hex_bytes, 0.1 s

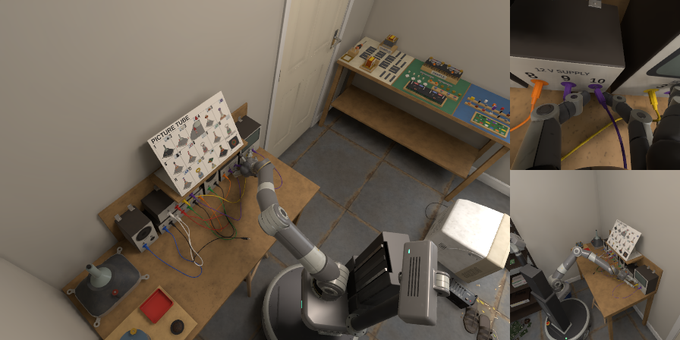R 0 1415 1046, -49 71 51, 64 -10 76, 16, tips 0 -20 175, 30 124 157, 0 19 178, -30 124 157. Camera 1460, 6 81 59, 100 -7 0

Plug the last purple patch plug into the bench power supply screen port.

7FD7FD7F17B883F7A9DCC800800800800800800800800800800800800
